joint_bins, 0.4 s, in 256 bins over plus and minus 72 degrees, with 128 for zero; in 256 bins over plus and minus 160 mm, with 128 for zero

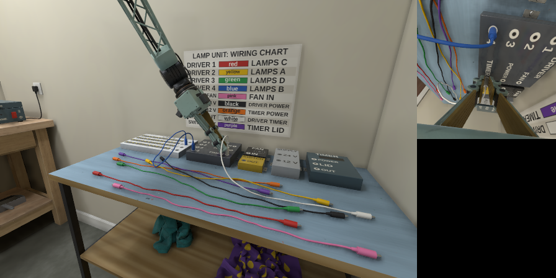R joints 15 53 90 -59 44 122, 863 -427 914, -1 -61 -79, 100 -1 0, 12. Torso joints 145. Camera 185 -648 1155, 89 36 -29, 38 -92 0

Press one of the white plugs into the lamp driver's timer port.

128 129 128 127 127 129 1 128
